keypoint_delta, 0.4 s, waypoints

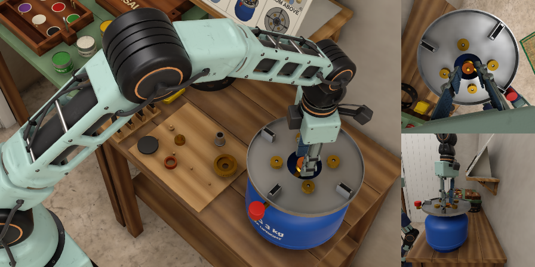R 194 977 610, 0 100 0, 9 0 -100, 36. Camera 1214, -2 82 57, 100 2 0

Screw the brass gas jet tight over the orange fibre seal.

R499484500500500501500500501
